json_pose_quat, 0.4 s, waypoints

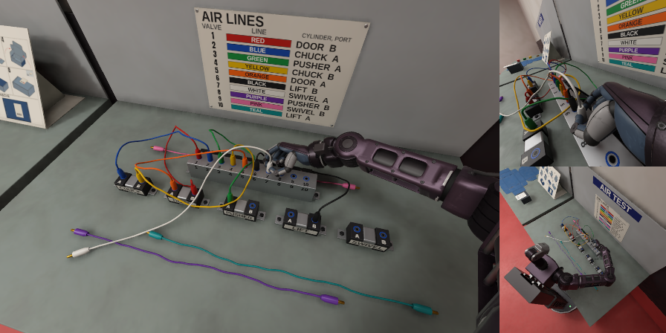R 505 -45 70, -35 72 -60, 90 43 -1, 2, tips 18 29 89, 16 49 93, 6 38 53, -8 37 46, -18 35 42. Base. Head 0 50. Camera 127 0 532, 64 0 -77, 0 -100 0
{"arm": {"position": [0.505, -0.045, 0.070], "rotation": [0.378, -0.480, -0.756, -0.236], "gripper": 0.002, "thumb": [0.018, 0.029, 0.089], "index": [0.016, 0.049, 0.093], "middle": [0.006, 0.038, 0.053], "ring": [-0.008, 0.037, 0.046], "little": [-0.018, 0.035, 0.042]}, "base": [0.000, 0.000, 0.000], "head": [0.000, 0.872]}

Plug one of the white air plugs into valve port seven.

{"arm": {"position": [0.504, -0.047, 0.074], "rotation": [0.389, -0.488, -0.750, -0.218], "gripper": 0.000, "thumb": [0.018, 0.050, 0.076], "index": [0.021, 0.026, 0.075], "ring": [-0.008, 0.036, 0.047]}, "head": [0.002, 0.873]}
